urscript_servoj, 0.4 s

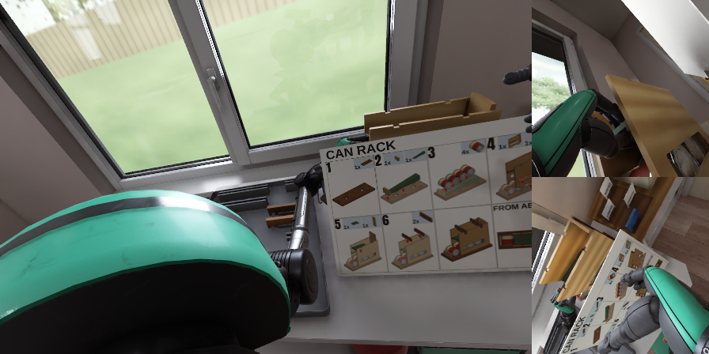R joints 119 -12 -85 30 116 -75 84, 619 216 341, -39 79 -47, 65 -12 -75, 96, tips 15 -12 123, 21 106 124, 4 106 125, -13 107 122, -28 104 102. L joints 43 16 49 58 108 -74 -101, 636 486 159, 92 -33 -19, -18 7 -98, 4, tips 16 -35 124, 24 -53 126, 7 -54 125, -11 -43 56, -22 -42 51. Torso joints 130. Base. Head 63 27. Camera 167 82 522, 26 80 -54, 86 -45 -25
servoj([2.0736, -0.2135, -1.4805, 0.5156, 2.0186, -1.3115, 1.4737]) # right
rq_move(0) # right
set_thumb([0.015, -0.012, 0.123]) # right
set_index([0.021, 0.106, 0.124]) # right
set_middle([0.004, 0.106, 0.125]) # right
set_ring([-0.013, 0.107, 0.122]) # right
set_little([-0.028, 0.104, 0.102]) # right
servoj([0.7475, 0.2862, 0.8603, 1.0196, 1.8863, -1.2834, -1.7711]) # left
rq_move(245) # left
set_thumb([0.016, -0.035, 0.124]) # left
set_index([0.024, -0.053, 0.126]) # left
set_middle([0.007, -0.054, 0.125]) # left
set_ring([-0.011, -0.043, 0.056]) # left
set_little([-0.022, -0.042, 0.051]) # left
set_torso([0.130])
set_base([0.000, 0.000, 0.0000])
set_head([1.1063, 0.4630])

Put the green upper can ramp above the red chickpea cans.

servoj([2.0736, -0.2158, -1.4803, 0.5114, 2.0188, -1.3125, 1.4719]) # right
servoj([0.7470, 0.2880, 0.8579, 1.0201, 1.8818, -1.2807, -1.7693]) # left
rq_move(241) # left
set_thumb([0.016, -0.033, 0.124]) # left
set_index([0.024, -0.054, 0.126]) # left
set_middle([0.006, -0.055, 0.125]) # left
set_ring([-0.010, -0.043, 0.056]) # left
set_little([-0.021, -0.041, 0.052]) # left
set_base([0.000, 0.000, -0.0002])
